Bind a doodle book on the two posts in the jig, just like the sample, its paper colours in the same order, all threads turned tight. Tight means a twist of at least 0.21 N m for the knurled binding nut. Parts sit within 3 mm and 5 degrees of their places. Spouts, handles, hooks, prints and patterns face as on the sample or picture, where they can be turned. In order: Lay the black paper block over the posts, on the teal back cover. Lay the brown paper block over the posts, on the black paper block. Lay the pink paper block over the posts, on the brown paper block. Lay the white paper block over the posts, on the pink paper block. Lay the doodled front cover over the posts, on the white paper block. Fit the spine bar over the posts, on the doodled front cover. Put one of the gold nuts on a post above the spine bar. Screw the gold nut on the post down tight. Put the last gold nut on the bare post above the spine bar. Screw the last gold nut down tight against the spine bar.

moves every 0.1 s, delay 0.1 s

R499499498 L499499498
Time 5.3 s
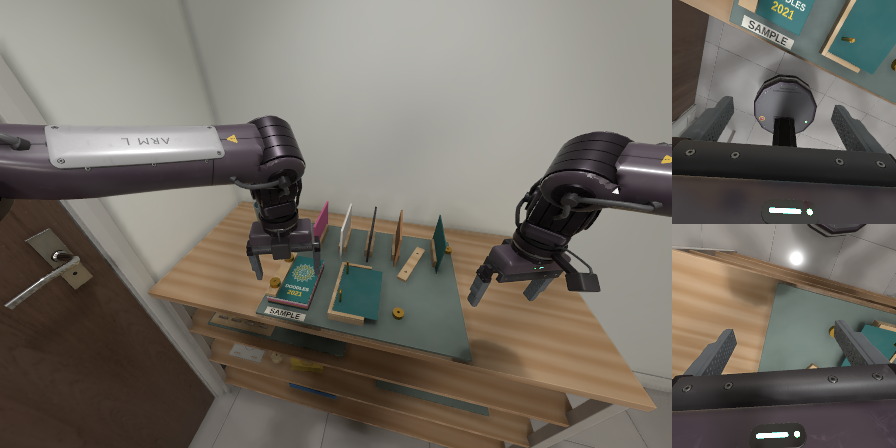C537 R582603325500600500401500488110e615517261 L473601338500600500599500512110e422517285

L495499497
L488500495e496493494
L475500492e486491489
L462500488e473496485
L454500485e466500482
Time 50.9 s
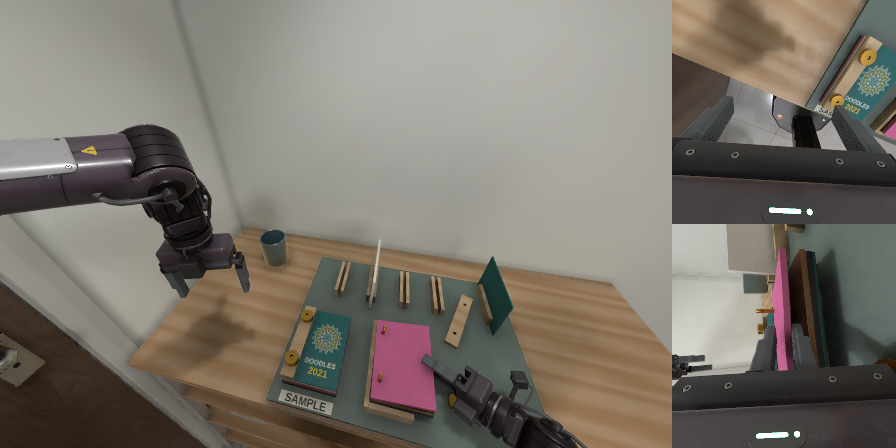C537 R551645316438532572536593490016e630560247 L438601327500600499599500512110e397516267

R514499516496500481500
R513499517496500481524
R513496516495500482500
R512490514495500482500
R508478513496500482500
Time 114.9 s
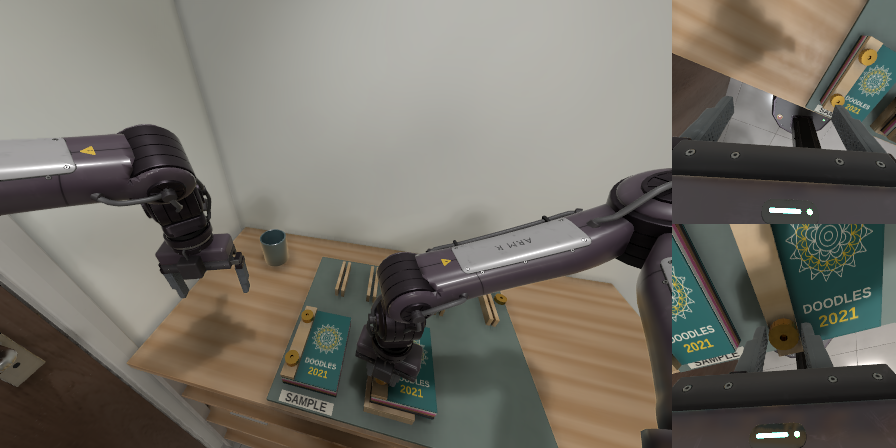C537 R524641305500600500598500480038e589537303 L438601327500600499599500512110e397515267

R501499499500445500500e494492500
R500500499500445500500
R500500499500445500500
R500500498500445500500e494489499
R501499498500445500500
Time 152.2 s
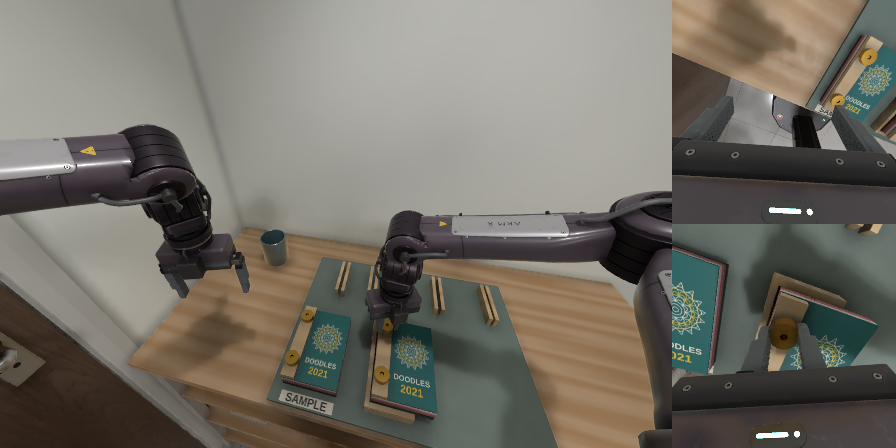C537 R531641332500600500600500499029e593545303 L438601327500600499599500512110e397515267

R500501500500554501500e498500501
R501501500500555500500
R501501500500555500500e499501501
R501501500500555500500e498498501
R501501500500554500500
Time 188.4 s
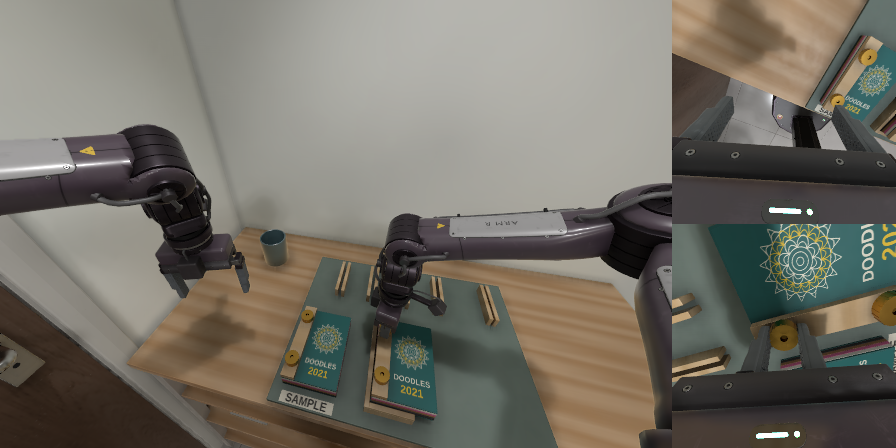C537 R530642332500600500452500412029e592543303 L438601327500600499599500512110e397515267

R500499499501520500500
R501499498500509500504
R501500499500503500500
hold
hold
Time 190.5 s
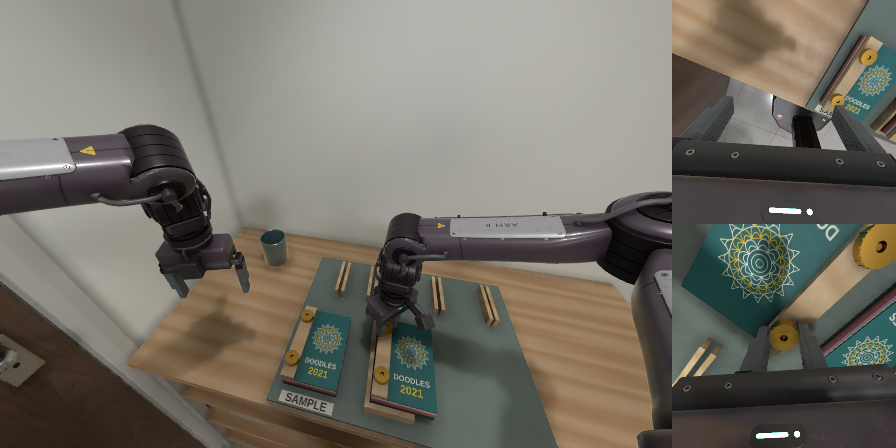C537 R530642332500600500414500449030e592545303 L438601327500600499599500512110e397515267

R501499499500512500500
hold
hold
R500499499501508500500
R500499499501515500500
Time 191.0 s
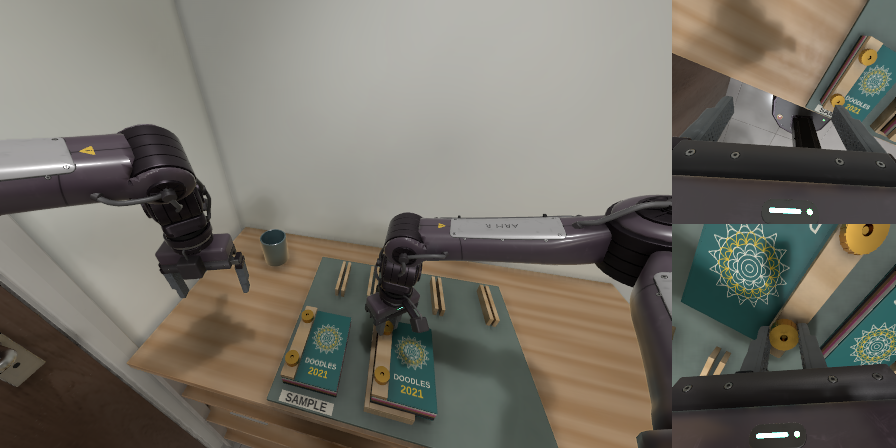C537 R531642332500600500407500462030e593546303 L438601327500600499599500512110e397515266

R500499499500511500500
R500499499500504500490
hold
hold
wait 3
R500499499500509500500
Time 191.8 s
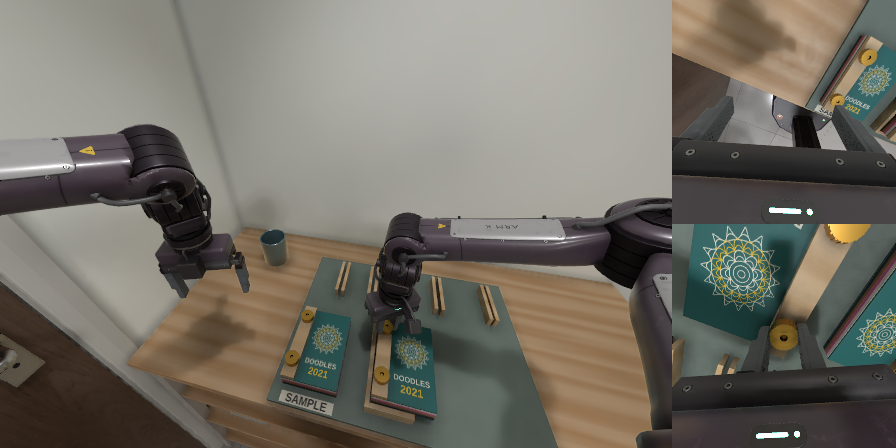C537 R530642332500600500404500471028e593547303 L438601327500600499599500512110e397515266

R500499499500516500500
R501499499500513500500
hold
hold
hold
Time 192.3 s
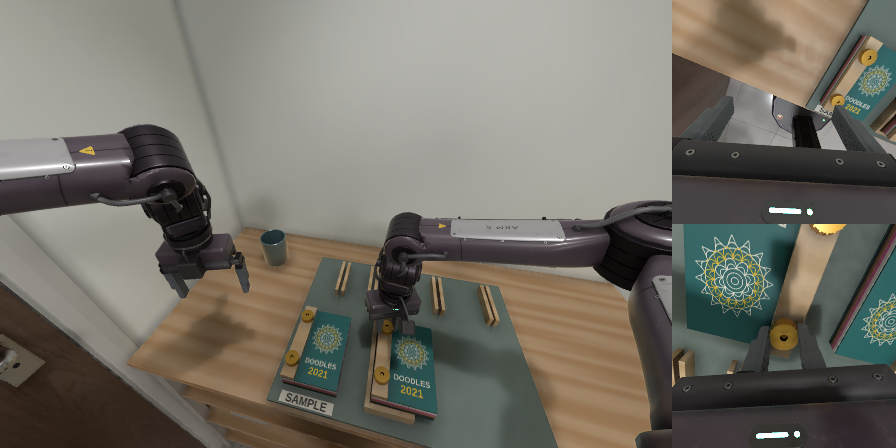C537 R531642332500600500401500485028e593548302 L438601327500600499599500512110e397515266

R500499499500502500523
hold
hold
hold
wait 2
R500499498
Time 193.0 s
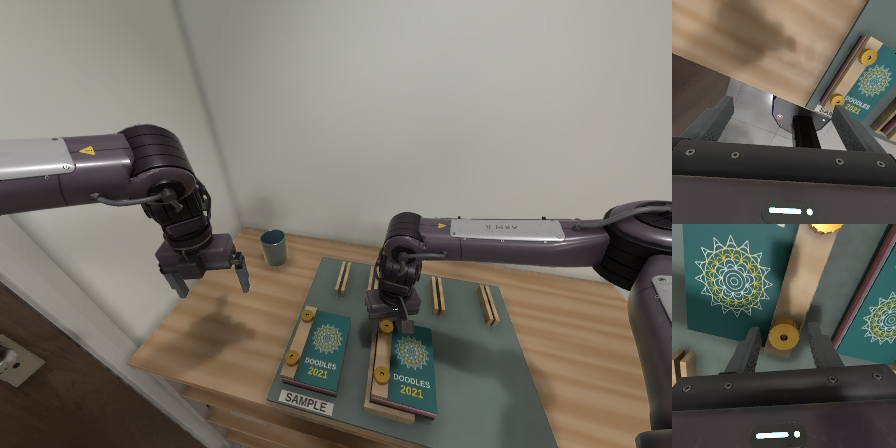C537 R530642332500600500401500487051e593548303 L438601327500600499599500512110e397515266

R500493498e499494500
R501485499e498486499
R503476498e500479496
R507470497e503474492
R516469495e511475486
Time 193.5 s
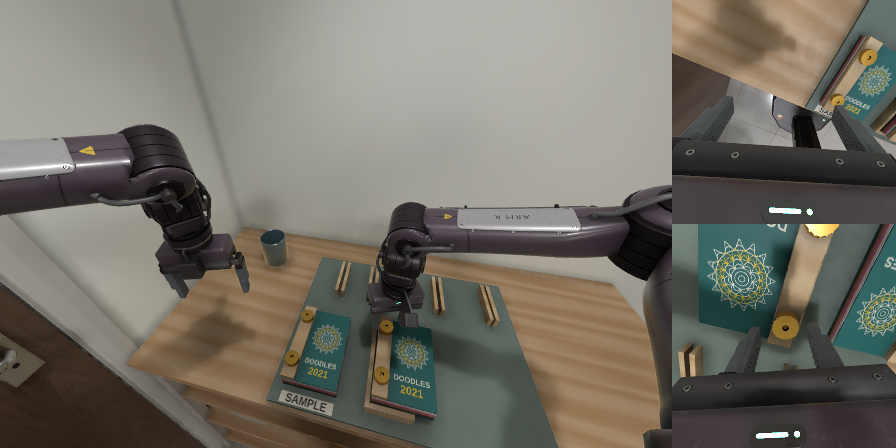C537 R532632331500600500401500487051e594539300 L438601327500600499599500512110e397515266

R526472493e518483482
R534476491e524487477
R538480490e526488473
R535483491e523493475
R528485492
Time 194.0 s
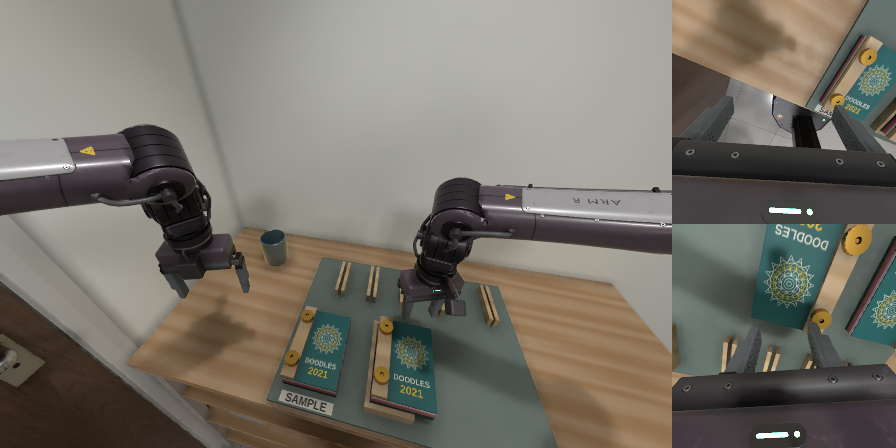C537 R549620328500600500401500487051e607532287 L438601327500600499599500512110e397515267

R519489494
R511494496
R504497498
hold
R500499499
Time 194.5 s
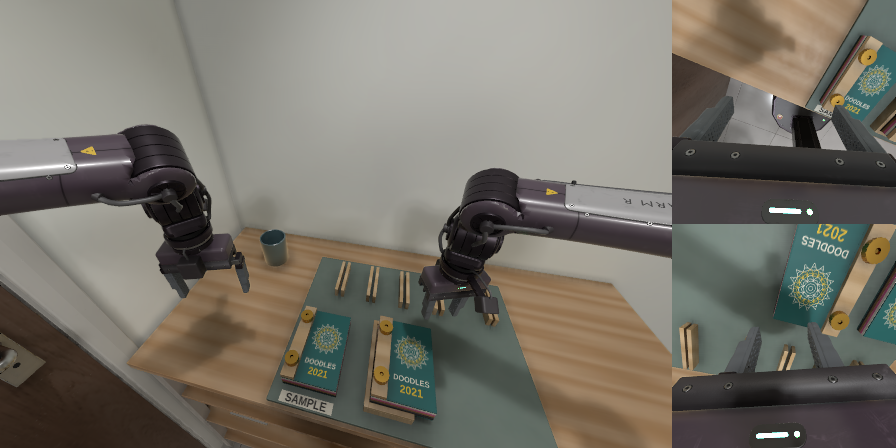C537 R555617326500600500401500487051e612532282 L438602327500600499599500512110e397515267

hold
hold
hold
hold
hold
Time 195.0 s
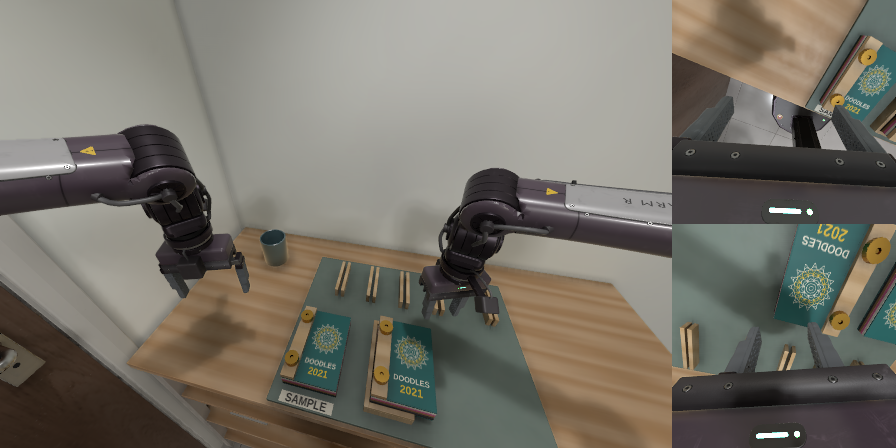C537 R555617326500600500401500487051e612533282 L438601327500600499599500512110e397515267

hold
hold
hold
hold
hold
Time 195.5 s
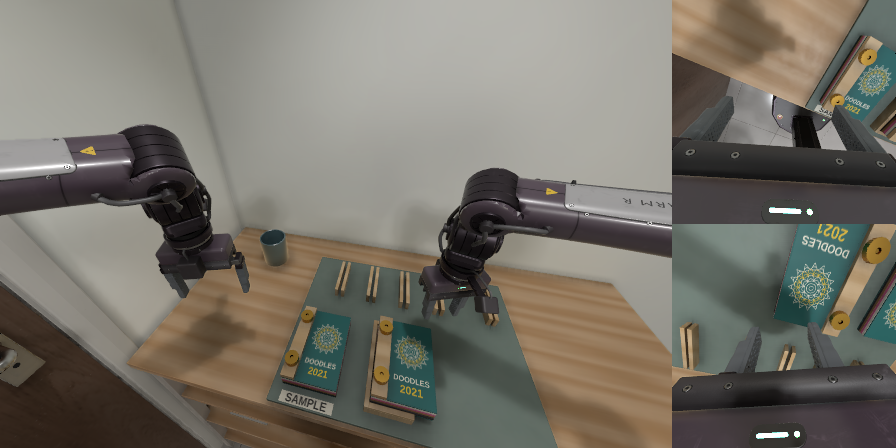C537 R555617326500600500401500487051e612533282 L438601327500600499599500512110e397515267

done
